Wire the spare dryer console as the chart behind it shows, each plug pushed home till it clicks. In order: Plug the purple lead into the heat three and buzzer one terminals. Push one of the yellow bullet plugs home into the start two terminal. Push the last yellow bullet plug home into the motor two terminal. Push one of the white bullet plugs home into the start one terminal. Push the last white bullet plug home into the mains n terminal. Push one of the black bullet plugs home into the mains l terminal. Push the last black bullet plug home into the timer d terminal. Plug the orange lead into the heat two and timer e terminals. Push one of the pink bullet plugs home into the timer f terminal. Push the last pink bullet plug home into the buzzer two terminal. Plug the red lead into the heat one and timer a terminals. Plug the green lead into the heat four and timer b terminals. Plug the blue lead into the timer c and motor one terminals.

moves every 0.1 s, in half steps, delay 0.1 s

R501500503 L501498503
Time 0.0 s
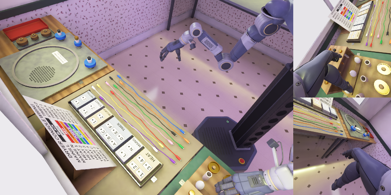C551 R553699495500600500400500494096t515488623i521606624m504606625r487607622l472604602e640693491 L593677299500600500600500506096t515512623i521394624m504394625r487393622l472396602e671673328

B502498502
B506494507
R501500503 L501498503 B511488515
B517481522
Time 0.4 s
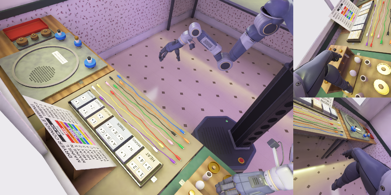C551 R550698495500600500400500493096t515488623i521606624m504606625r487607622l472604602e638693492 L594677299500600500600500508096t515512623i521394624m504394625r487393622l472396602e671673329

B524475528
B529471534
B533467540
B537462545
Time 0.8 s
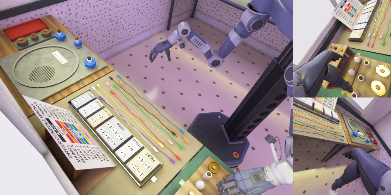C551 R533699492500600500401500483096t515488623i521606624m504606625r487607622l472604602e623693497 L595677302500600500599500517096t515512623i521394624m504394625r487393622l472396602e670673337

B541459549
B544457553
B547455556
B548453557
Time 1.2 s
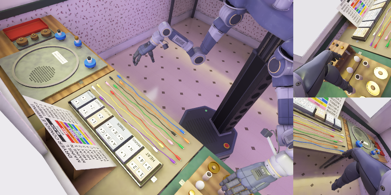C551 R507699483500600500405500468096t515488623i521606624m504606625r487607622l472604602e595693502 L598677305500600500595500532096t515512623i521394624m504394625r487393622l472396602e666673351

B549452558
B549452558
B548453557
B546455555
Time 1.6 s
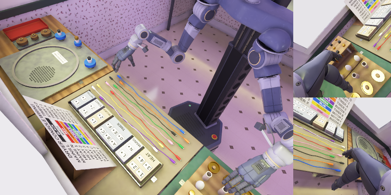C551 R478699468500600500413500451096t515488623i521606624m504606625r487607622l472604602e562693502 L600677309500600500587500549096t515512623i521394624m504394625r487393622l472396602e658673367

B544457553
B540460549
B537463545
B533467539
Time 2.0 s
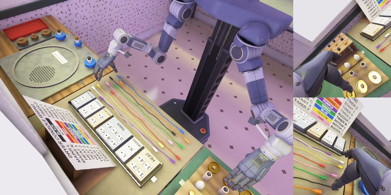C551 R455699450500600500422500438096t515488623i521606624m504606625r487607622l472604602e532693497 L601677313500600500578500562096t515512623i521394624m504394625r487393622l472396602e649673380

B528471534
B522477528
B517482521
B511488514
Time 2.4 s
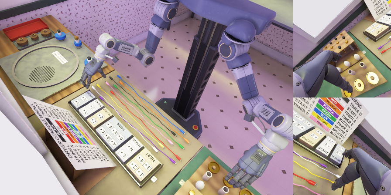C551 R442699438500600500428500430096t515488623i521606624m504606625r487607622l472604602e513693492 L601677315500600500572500570096t515512623i521394624m504394625r487393622l472396602e642673388

B505494507
hold
hold
hold
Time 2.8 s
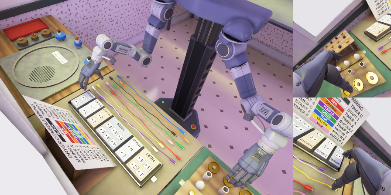C551 R440699435500600500430500429096t515488623i521606624m504606625r487607622l472604602e508693490 L602677316500600500570500571096t515512623i521394624m504394625r487393622l472396602e640673390

hold
hold
hold
hold
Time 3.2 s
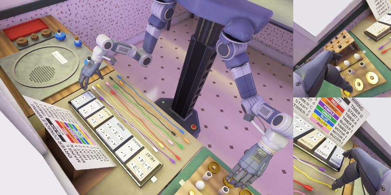C551 R440699435500600500429500429096t515488623i521606624m504606625r487607622l472604602e508693490 L601677316500600500570500571096t515512623i521394624m504394625r487393622l472396602e640673389

hold
Lm500502500
Li498500500m500519499r500511501l500502501
Li496500500m500544485r500542494l502524507
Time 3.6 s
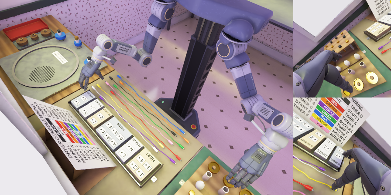C551 R441699435500600500430500429096t515488623i521606624m504606625r487607622l472604602e508693490 L602677316500600500570500571096t515512623i521394624m504395625r487393622l472396602e640673389

Li495500500m502556462r502564467l506554496
Li496500500m502543456r503553448l507562468
Lm502520467r502525452l504540454
Ll502514464
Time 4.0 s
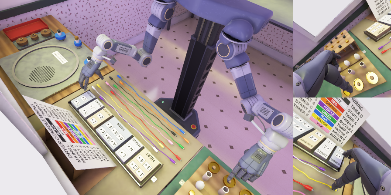C551 R440699435500600500430500429096t515488623i521606624m504606625r487607622l472604602e508693490 L602677316500600500570500571073t515512623i516395624m506454586r490460582l478458588e640673389

Lm500501493
Lm500500495r500500498l501500497
Rm500498500 Lr500500499l501500498
Ri498500500m500481499r500489501l500498501 Ll501500498
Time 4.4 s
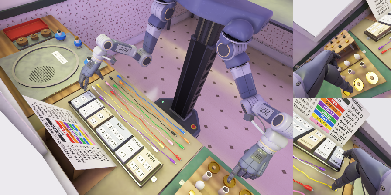C551 R440699435500600500430500429096t515488623i521606624m504606625r487607622l472604602e508693490 L602677316500600500570500571072t515512623i515395624m506457575r490460567l479462563e640673389

Ri496500500m500456485r500458494l502476507
Ri495500500m502444462r502436467l506446496 Ll500500498
Ri496500500m502457456r503447447l507438468
Rm502480467r502475452l504460454
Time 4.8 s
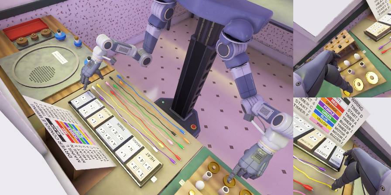C551 R440699435500600500430500429077t515488623i517605624m505554601r488552605l475565606e508693490 L602677316500600500570500571072t515512623i515395624m506457574r490460566l479462561e640673389

Rl502486464 Ll500499499
Rm500498493
Rm500500495r500500498l501500497
Rr500500499l501500498 L497498503
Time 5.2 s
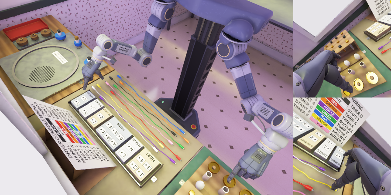C551 R440699435500600500430500429071t515488623i515605624m506543577r490540567l478538564e508693490 L602677316500600500570500571072t515512623i515395624m506457574r490460566l478461560e640673389

Rl501500498 L491494501496502499500e487504495
L481490499492504499500e471512491
Rl500500498 L471488497488504497500e456518491
L465486497486504497500e442522490
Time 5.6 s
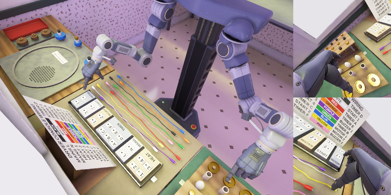C551 R441699435500600500430500429072t515488623i515605624m506543574r490540566l479538562e508693490 L599676315501600496572502570072t515512623i515395624m506457574r490460566l478461560e637674389

L461488500486504497500e429526493
Rl500501499 L464496505486502497500e423530499
L470504510490500494500e420530507
L479512515492498493500e421528514
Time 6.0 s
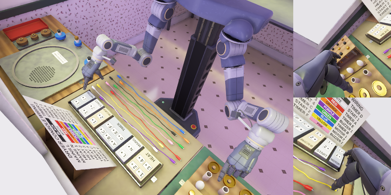C551 R440699435500600500430500429072t515488623i515605624m506543574r490540566l478539560e508693490 L591674314503599486573507568072t515512623i515395624m506457574r490460566l478461560e622680388

L485520520497496492500e426526522
L494526526499494491500e436524524
L498526525501494492500e449520525
L502524522503494493500e461512521
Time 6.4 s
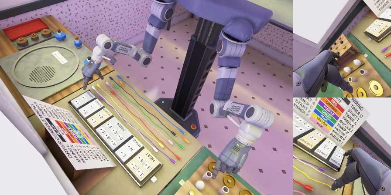C551 R440699435500600500430500429072t515488623i515605624m506543574r490540566l478539560e508693490 L588680319510598484571504570072t515512623i515395624m506457574r490460566l478461560e606686392

L504518517504496495500e474506516
L504508510e487504506
L502502505501500498500
hold
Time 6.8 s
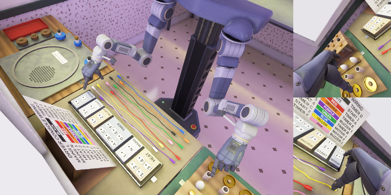C551 R440699435500600500430500429072t515488623i515605624m506543574r490540566l478539560e508693490 L589683322513598486570501572072t515512623i515395624m506457574r490460566l478461560e601688396

hold
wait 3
L501496503
hold
hold
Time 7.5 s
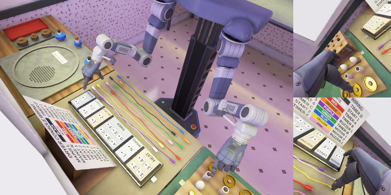C551 R440699435500600500430500429072t515488623i515605624m506543574r490540566l478539560e508693490 L589683322513598487570500572072t515512623i515395624m506457574r490460566l478461560e600688395

hold
R504502500504496506500t500506502i500489502 L490504509495500496500t500494502i500511502
R510506497510494513500t500512501i500483501 L474510516490500492500t500488501i500517501
R517514494515490517500i500484501 L455520525486498486500i500516501
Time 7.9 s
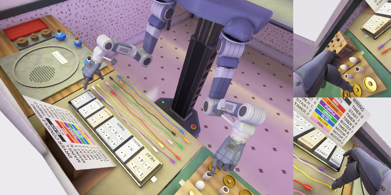C551 R441699435497600503431500428066t515490624i515600625m506543574r490540566l478539560e508694490 L587684322515598484570500572066t515510624i515400625m506457574r490460566l478461560e600689397

R522520489519486523500t500511500i500489500 L440528532483498483500t500489500i500511500
R523522490519484527500t500510500i500487500 L429532536481500482500t500490500i500513500
R523522490519486527500t500513500i500488500 L427534537479498483500t500487500i500512500
R523526490519486527500t500512500i500488500 L427534537479498483500t500488500i500512500
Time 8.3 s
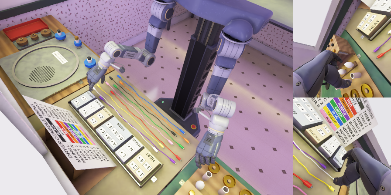C551 R445704433478596515439499421042t515505625i515581626m506543574r490540566l478539560e513696493 L574690329528592472569501572043t515495625i515419626m506457574r490460566l478461560e598695409

R523528490519484529500t500511500i500488500 L427534537481498482500t500489500i500512500
R521530491517486528500t500510500i500489500 L429536538481498482500t500490500i500511500
R520530493515486527500t500509500i500495500 L429540536481498482500t500491500i500505500
R517532496514486529500t500510500i500496500 L437548533481498482500t500490500i500504500
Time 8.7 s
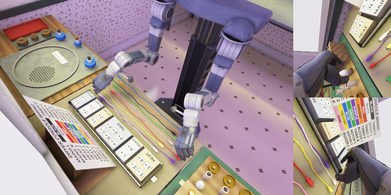C551 R448710431456586525448498415022t515518625i516567626m506543574r490540566l478539560e520698499 L558698336541582460568502573022t515482625i516433626m506457574r490460566l478461560e599698421

R515534495514486529500t500501500 L445558530480498481500t500499500
R512532496514486529500t501513497i502483495m500500499r500500498l501500499 L461566521480500481500t501487497i502517495m500500499r500500498l501500499
R509530499513486531500t500503500i500499500m500500501r500500499l501500500 L478566513481500482500t500497500i500501500m500500501r501500500
R508524501510488530500t501513497i501489497m500500499l500500499 L491558507483498483500t501487497i501511497m500500499r500500499
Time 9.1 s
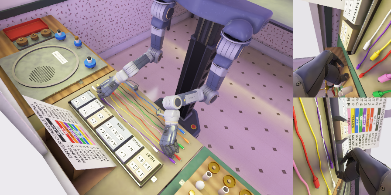C551 R450716430435571528458497409008t516528624i517558624m506543573r490540566l479539559e527699506 L548711341553568449568503574008t516472624i517442624m506457573r490460566l479461559e601699426

R506520502507488525500t502525491i503480491m500500497r500501498l500500498 L499548504484498485500t502475491i503520491m500500497r500500497l500500498
R504514501507492516500t500499501i499505501m500500501r500500501l500500501 L501532503491500490500t500501501i499495501m500500501r500500501l500500501
R502506501503496508500t499492503m500500502l500500501 L502518501495500496500t499508503m500500502r500500501l500500501
R502502501m500500502 Li497486504
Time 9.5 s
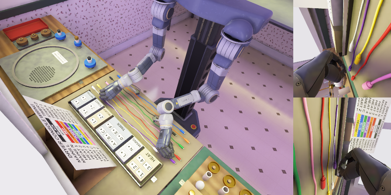C551 R451720430423558526466497406000t516538622i518554623m506543573r490540565l479539559e531700511 L547720342559558444567503574000t516462622i518446623m506457573r490460565l479461559e602699428

R501500503 Li498494501
hold
Rt500499500 Lt500501500
hold
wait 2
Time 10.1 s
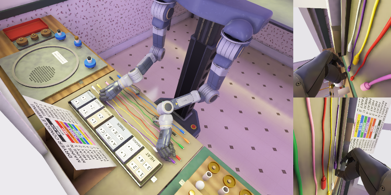C551 R451720430422557526466497406009t515529624i516564625m506543574r490540566l478539560e531700511 L547720342559557443567504574010t515471624i515436625m506457575r490460566l479461560e602699428

hold
hold
R501498503
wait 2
R504508500499502502500 L503508499
R505518498499504502500 L505518498
R505522498 L504522500
R504518501500502500500 L502520501
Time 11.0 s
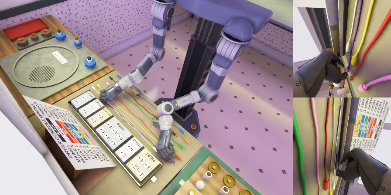C551 R451722430422557527465496407009t515529624i516564625m506543574r490540566l478539560e531700511 L548722341559557443567504574010t515471624i515436625m506457575r490460566l479461560e602699428

R503514503 L501514503500498500500
R503514503t500504500i500497500 L501514503t500496500i500503500
R505516504t500505500i500496500 L500516500t500495500i500504500
R503504503t501505500i500496500 L502504501t501495500i500504500
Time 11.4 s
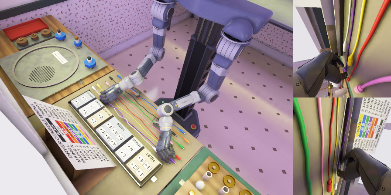C551 R452725430422557528464496407008t514530624i516564625m506543574r490540566l478539560e531700512 L548725341560557444567504575009t514470624i515436625m506457575r490460566l479461560e602699428

Rt502505500i501494500 L502504501t502494500i501505500
R499504502t502506500i501493500 L502506501t502494500i501506500
Rt502506500i501492500 L504504501t502495500i501506500
R499502504t502506500i502491499 L504502501t502494500i501507500
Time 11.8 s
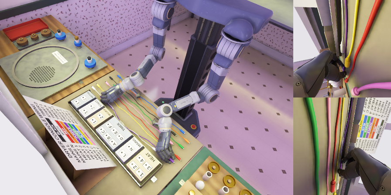C551 R452725430422556527464496407003t513534625i515562627m506543574r490540566l478539560e531700512 L547725341560557443567505574003t513465625i515439626m506457575r490460566l479461560e602699428

R499496504t502504499i501492498 L503498503t502498500i501505499
R501490503t502511497i502486496m500500499r500500498l501500499 L503490503t502494498i502509497m500500499r500500499l500500499
R502478501t502516495i503481494m500500497r500500497l501500497 L500480504t502489496i502513495m500500497r500500497l500500497
R505470498t502516495 L498472506t501489496i502510496l501500497
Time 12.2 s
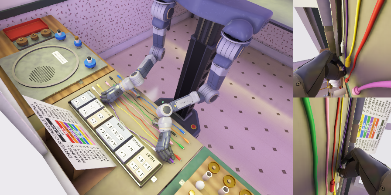C551 R452725430423557528464496407000t514535625i516558627m506543574r490540566l478539560e531700512 L547725341560557444567504574000t514464625i516441626m506457575r490460566l479461560e602699428

R504478500t502512497i502488497m500500497r500500497 L498478506t500492497i500506498m500500497r500500497
R502490501t502510497i502490497m500500497r500500497l501500497 Li501506498m500500497r500500497l501499498
Rm500500497 Lm500500497l500500498
Rm500500497r500500497 Lt501493498m500500497r500500497l500500498
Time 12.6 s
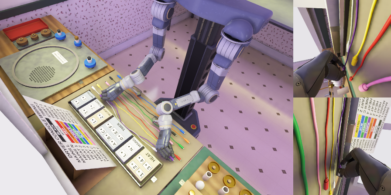C551 R453721430423557528464496407000t514535625i516557627m506543570r490540562l479539556e531700511 L547721342560557444567504575000t514463624i516442626m506456571r490460562l479461556e602699428

Ri501491497m500500497r500501498l500501499
R500494500498502495500t502512497i501490497l500501499 L502494501503500503500t501492498i501508498m500500497r500499498l500499498
R499486497494504489500m500501498r500501499l500501499 L500488500508500507500m500500497
R497474497490508483500r500501498l500501499 L499476497514498514500
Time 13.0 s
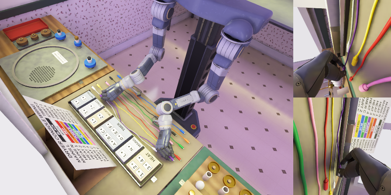C551 R453721429424558528463497407000t514535625i516556627m506543566r490540560l479540554e531700511 L547721342559558444567504575000t514463624i516442626m506456568r490460560l479461554e602699428

R496462494486512475500i502489496m500501499l500501499 L498466495520496521500m500499498r500499499l500499499
R494452489483514472500 L496458494523496524500
R494450487483512472500 L496456494522496526500
R495450485483512472500 L495456496522496526500
